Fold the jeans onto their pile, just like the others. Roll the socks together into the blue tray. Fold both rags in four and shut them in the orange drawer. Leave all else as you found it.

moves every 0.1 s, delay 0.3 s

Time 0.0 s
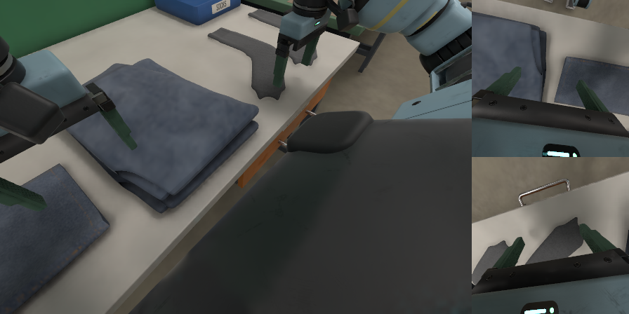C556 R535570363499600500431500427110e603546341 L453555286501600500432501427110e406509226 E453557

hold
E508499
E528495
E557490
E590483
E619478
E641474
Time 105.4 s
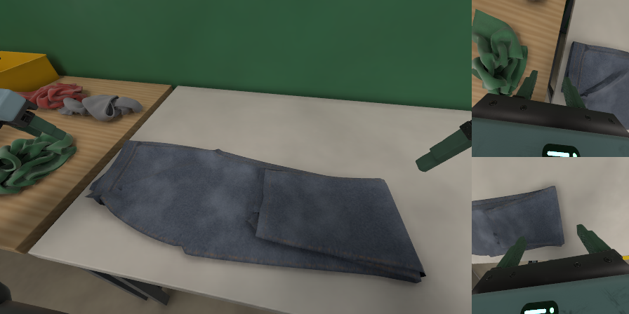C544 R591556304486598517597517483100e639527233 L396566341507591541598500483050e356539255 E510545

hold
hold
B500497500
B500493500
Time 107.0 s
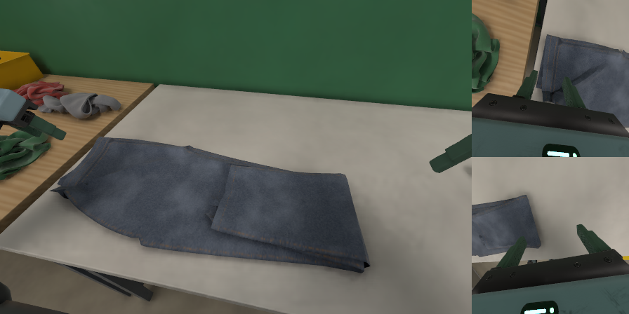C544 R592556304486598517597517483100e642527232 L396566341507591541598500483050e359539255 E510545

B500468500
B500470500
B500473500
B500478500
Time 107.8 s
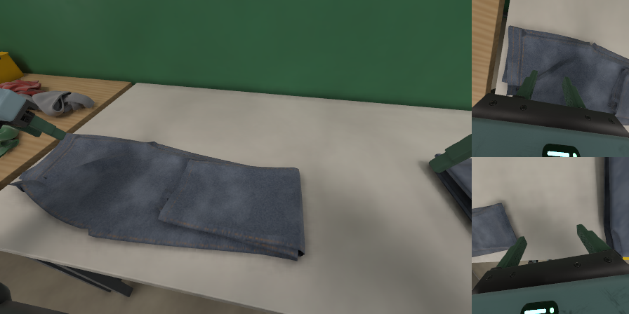C544 R592556304485598517597517483100e640527233 L396566341507591541599500483050e357539255 E510545

hold
hold
hold
hold
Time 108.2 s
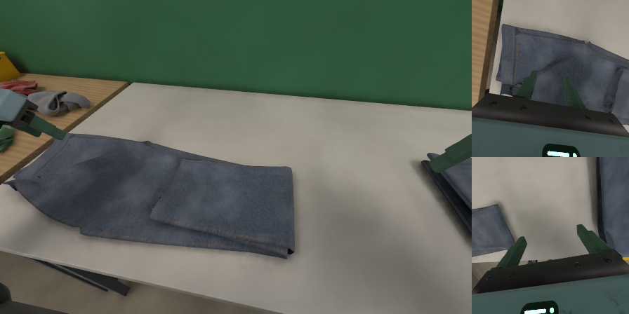C544 R592556304485598517597517483100e639527233 L396566341507591541599500483050e356539255 E510545

L490506504497500499505
L479513508494500498504
L474516510493501497500
L474515510493501497500
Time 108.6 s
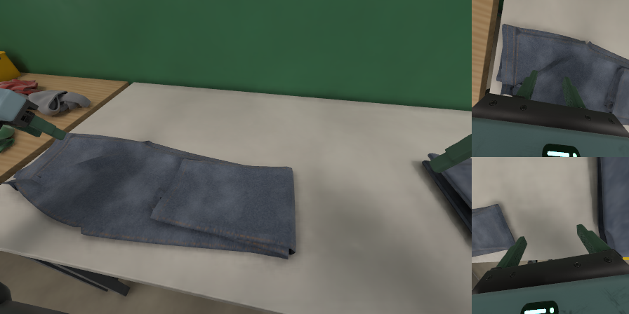C544 R592556304485598517597517483100e639527233 L396566341507591541598500483050e356539255 E510545

L475514509493500497500
L475515509492500497504
L475515510493501497500
L475515510493501497500
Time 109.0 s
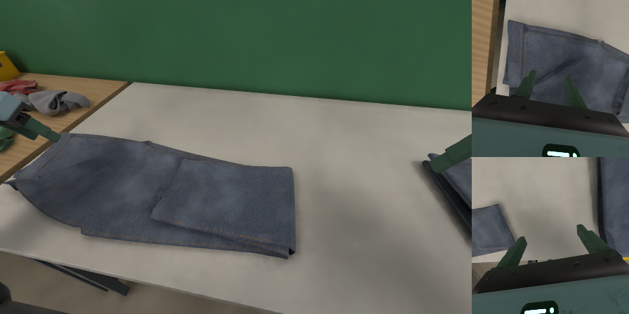C544 R592556304486598517597517483100e640527233 L385572346512594531598493482054e357540258 E510545

L475514509493500498500
L475514509493500498504
L475514509493500497500
L477513509493500497500
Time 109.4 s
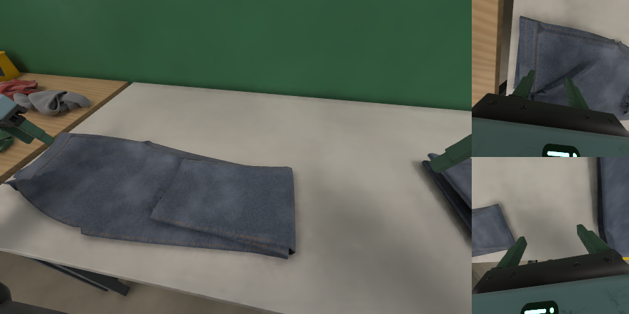C544 R592556304486598517597517483100e640527233 L374579350517596521597486482058e360541264 E510545

L485508506
L495503502
L499500499500500501500
hold
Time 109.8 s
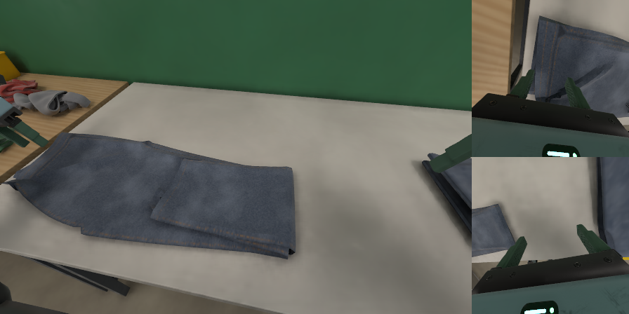C544 R592556304486598517597517483100e640527233 L364584353522597511597480484062e364543273 E510545

L500501501
L500506501
L500511500
L499514499
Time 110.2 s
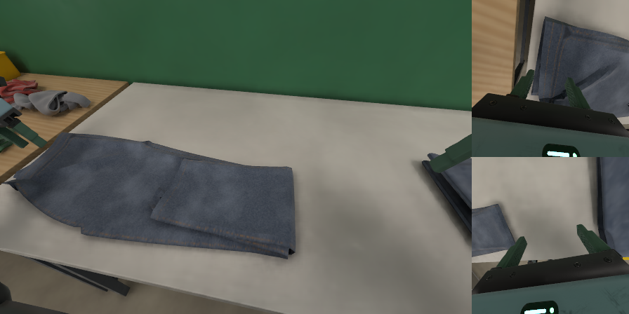C544 R592556304486598517597517483100e640527233 L364585354521597511597481483062e364543273 E510545

L499514500500500501500
L499515500
L500515500
L500514499
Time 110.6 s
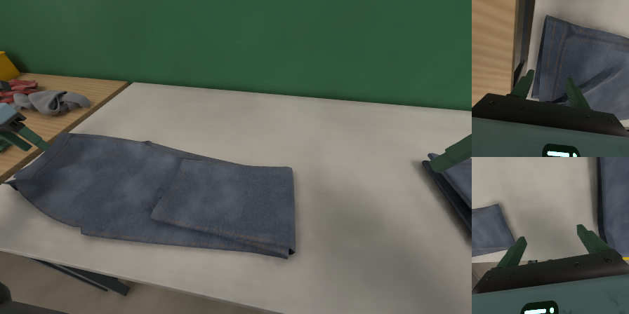C544 R592556304486598517597517483100e640527233 L364589354521597510597481484062e364544272 E510545

L499513500501500501500
L499508500
L500503500
hold
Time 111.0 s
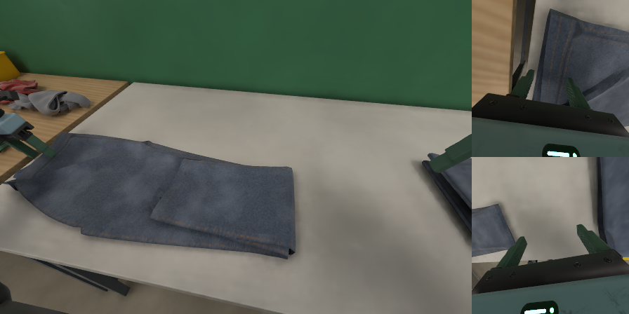C544 R592556304486598517597517483100e640527233 L363595354520597511597482483062e364546272 E510545

hold
L501501500499500499494
L503501500
L504501500500500500494
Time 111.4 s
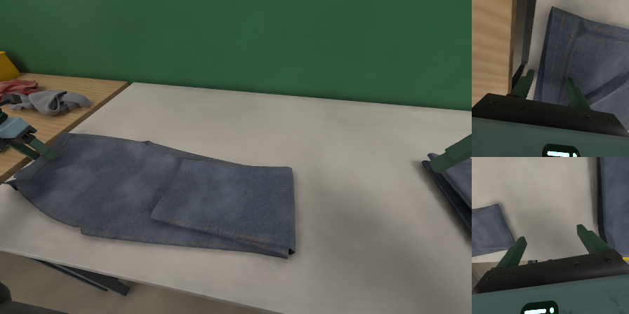C544 R592556304486598517597517483100e639527233 L363597354519598511597483483062e363546272 E510545

L505500499
L504500499500500500494
L503500500
L503500500500500500494
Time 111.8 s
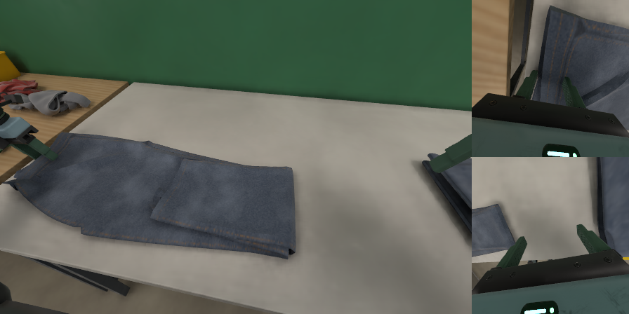C544 R592556304486598517597517483100e640527233 L365597353519598511597483483050e363546271 E510545

L504499499
L503499499500500499494
L503500500
L503500500500500500494
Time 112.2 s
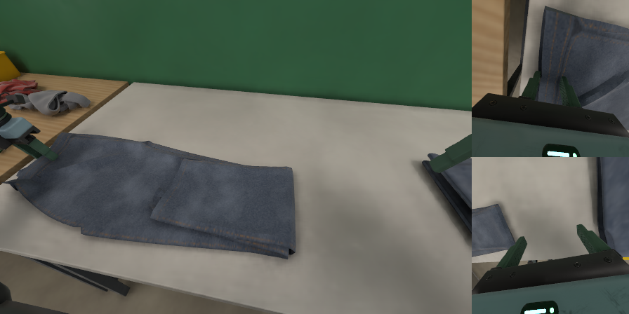C544 R592556304486598517597517483100e640527233 L366597353519598511597483483039e363546271 E510545

L504500500
L504500499500500500494
L504500499
L503500499500500500494
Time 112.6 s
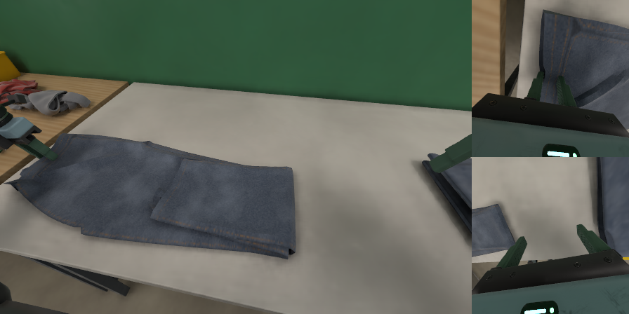C544 R592556304486598517597517483100e640527233 L367596353519598511597483483027e363546271 E510545

L503500499
L503500500500500500494
L503500500
L503501500
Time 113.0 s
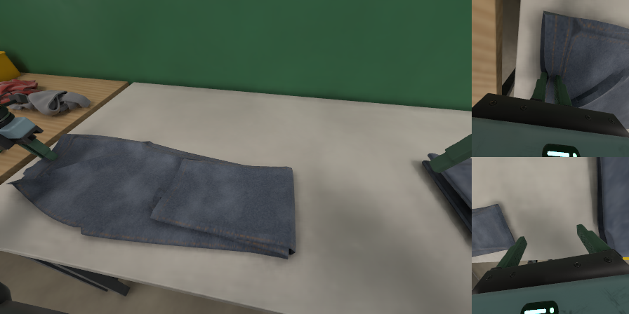C544 R592556304486598517597517483100e640527233 L369596353519598511597483483016e363546270 E510545

hold
hold
L500501500500500500497
hold
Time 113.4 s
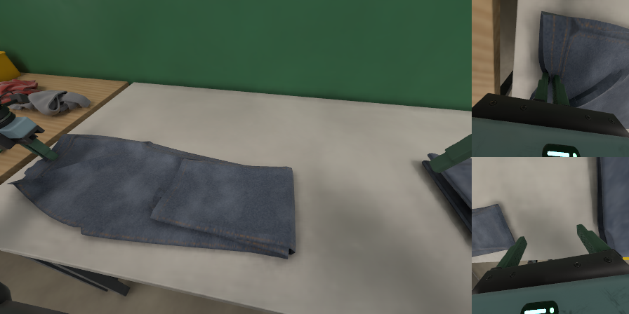C544 R592556304486598517597517483100e640527233 L369596353519598511597483483010e363545270 E510545

L500502500500500500497
hold
hold
hold
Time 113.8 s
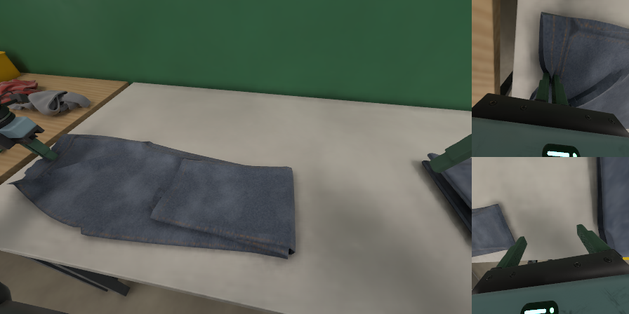C544 R592556304486598517597517483100e639527233 L369596353519598511597483483005e363545270 E510545

hold
L505495499
L509487499500500502500e499493500
L511482499
L511481498500500502500
L511481498500500502500
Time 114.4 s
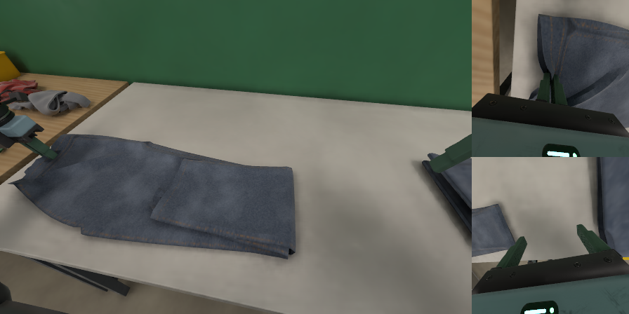C544 R592556304486598517597517483100e640527233 L371593352518598511597484483005e363544270 E510545

L511480499501500502500
L511481499501500502500
L511481498500500502500
L511480499500501502500
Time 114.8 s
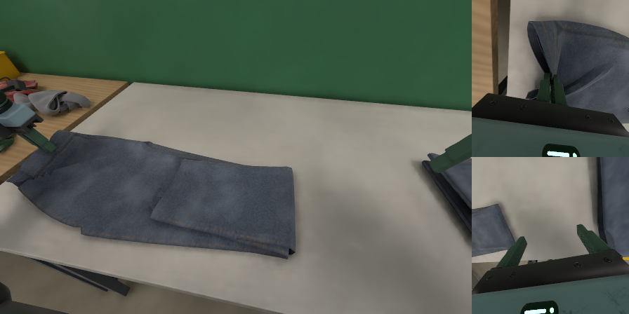C544 R592556304486598517597517483100e640527233 L376585352514598512598488483005e362542269 E510545

L510481499500501502500
L506489499500500501500
L502496499
hold
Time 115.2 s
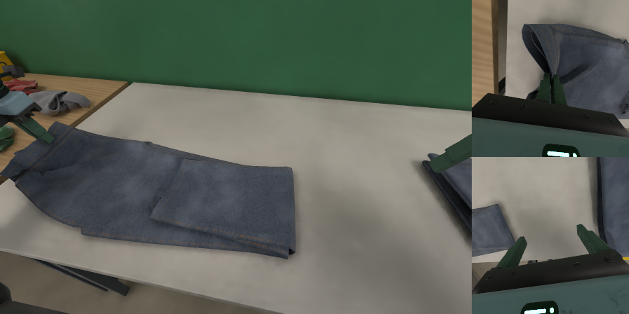C544 R592556304486598517597517483100e640527233 L380577351511599512598491483005e363541271 E510545

hold
hold
hold
hold
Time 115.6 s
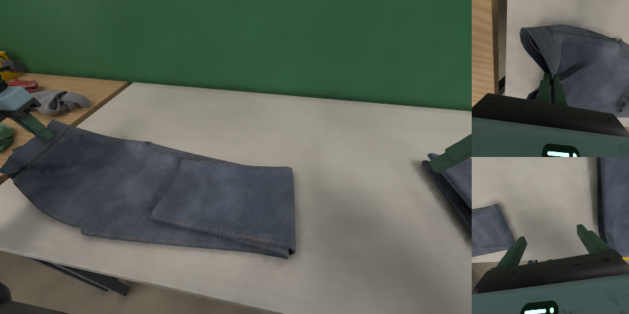C544 R592556304486598517597517483100e640527233 L381576351511599512598491483005e363541271 E510545

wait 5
L502498500
L511485499500500502500
L522470497501500503500
L528464495501500503500
L530466494500500503500
L531469495500500503500
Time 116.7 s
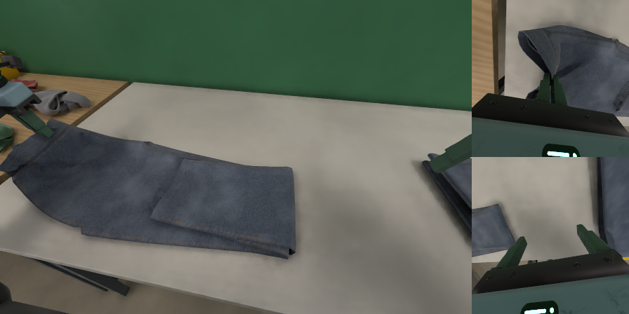C544 R592556304486598517597517483100e640527233 L386570350509599513598493483005e364539272 E510545

L532471495500500503500
L533472495501500503500e512488515
L534475494501500503500e512485514
L535478493500500503500e513483514
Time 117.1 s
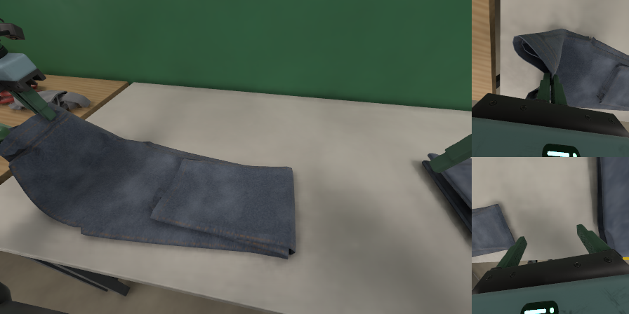C544 R592556304486598517597517483100e640527233 L399556348504599513599498483005e368536278 E510545

L536481494500500503500e513481512
L537483494501501504500e515476512
L538485493501500505500e517475512
L540485492501500504500e520477514
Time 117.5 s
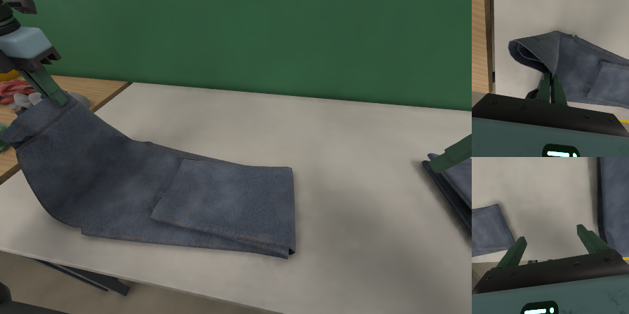C544 R592556304486598517597517483100e640527233 L414547345500599514599503483005e373529284 E510545

L542487493501500504500e523478515
L544488493501500504500e526477515
L545490492501500505500
L545492492501500505500
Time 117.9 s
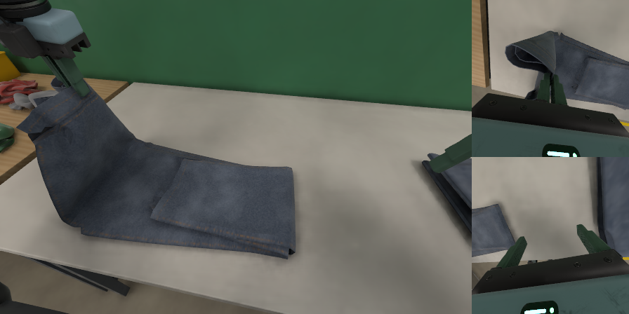C544 R592556304486598517597517483100e640527233 L431541342493599516598510483005e381519289 E510545

L545495492500501504500
L546501492500501504500e534486515
L547507492501500504500e536481511
L548512491501500505500e538484511
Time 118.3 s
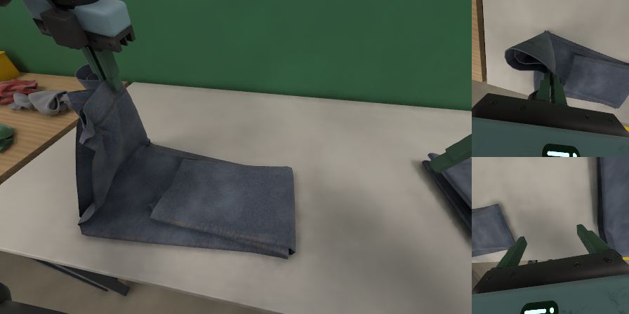C544 R592556304486598517597517483100e639527233 L450537339486598517597517483005e394511297 E510545

L549516491501500504500e541491513
L549522491501500504500e543498514
L547524492501500504500e544502513
L543523492501500505500e543503510
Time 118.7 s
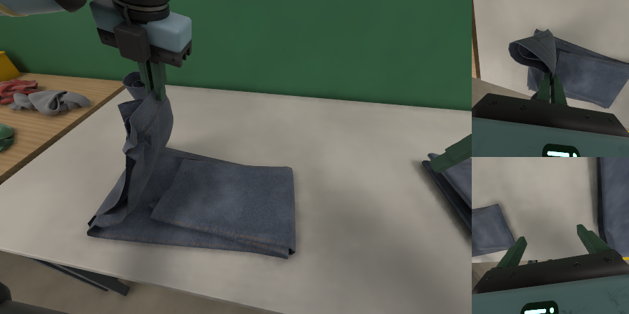C544 R592556304486598517597517483100e639527233 L470542335479596518596524483005e411506302 E510545

L540522492501501504500e541502507
L536522493501501503500e538497502
L533520494501500503500e536496499
L531519495501500503500e535502500
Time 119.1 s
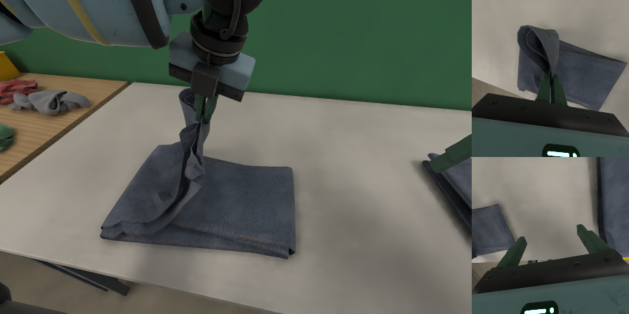C544 R592556304486598517597517483100e639527233 L489552332473594519594530484005e429506307 E510545

L531520494501500502500e534507501
L529521494501500502500
L527521495500500502500
L526520495500501503500
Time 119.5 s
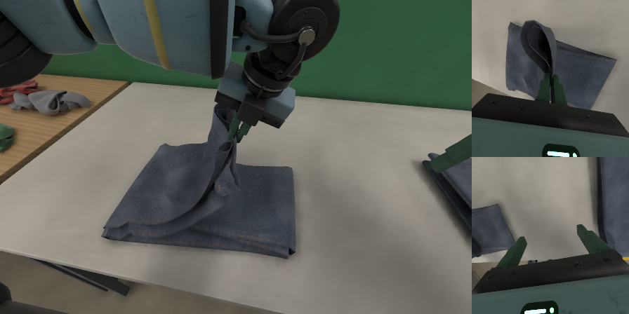C544 R592556304486598517597517483100e639527233 L503561330469593520593534484005e445507307 E510545

L525520495501501503500
L523521496501500502500
L520522496501500502500
L517522497501500502500
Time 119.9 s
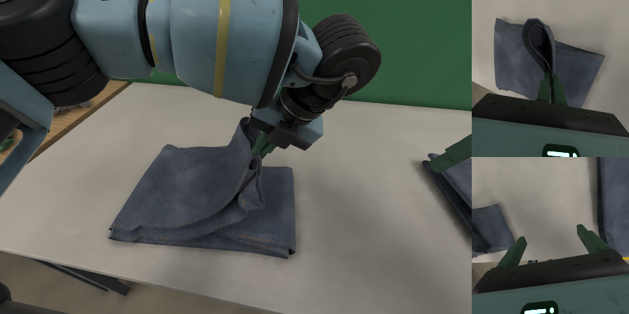C544 R592556304486598517597517483100e640527233 L514570328465591520591539484005e458512306 E510545

L515520497501500502500
L509512498
hold
L500500500500500500500
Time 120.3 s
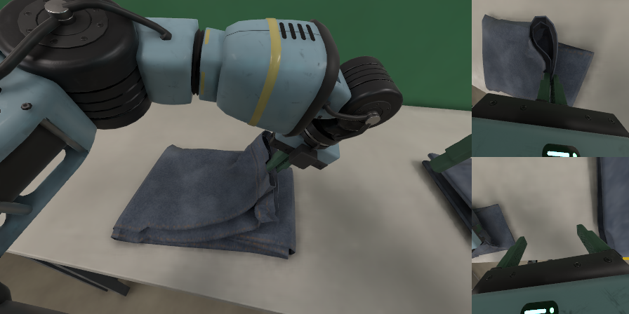C544 R592556304486598517597517483100e640527233 L522580326462590521590542485005e468518305 E510545

hold
hold
hold
hold
hold
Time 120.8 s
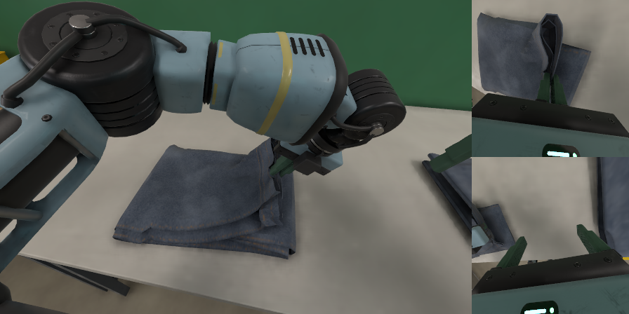C544 R592556304486598517597517483100e639527233 L523581326461590521590542485005e469519305 E510545

L502504499
L503509498
L504509497
L505506497
L504503498e503508501
Le501511503
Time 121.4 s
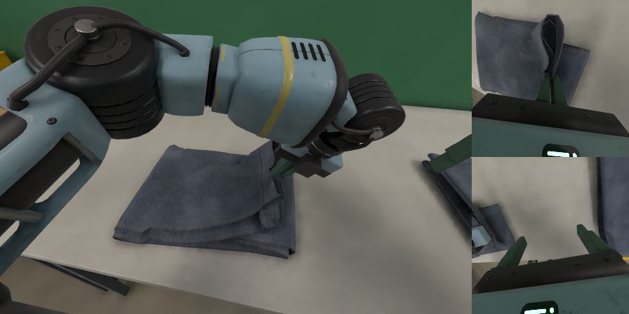C544 R592556304486598517597517483100e640527233 L523583326461590521589542485005e470521304 E510545

L500500500500500500520e499513504
L502501500
L506500499
L506499499
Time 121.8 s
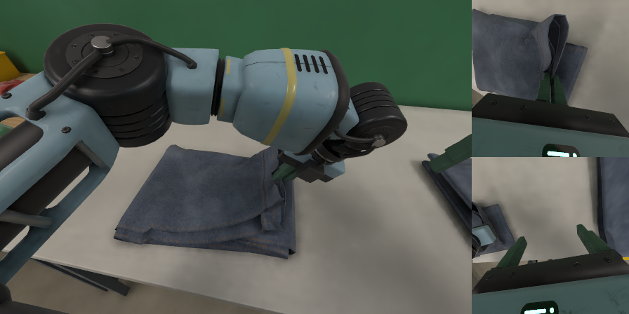C544 R592556304486598517597517483100e640528233 L525584325461590521589542485008e471525305 E510545

L503500499e502508501
Re500497499 Le500514503
L501501500500500500525
L504501499
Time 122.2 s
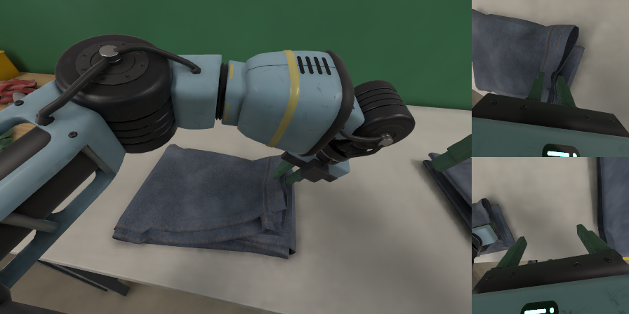C544 R592556304486598517597517483100e639527233 L526584325461590521589542485025e472526305 E510545

L506495499500500498523e502494498
Re500501500 L505486499498500492500e492484502
L504477500498500488505e481479504
L503471500497500486500e478481505
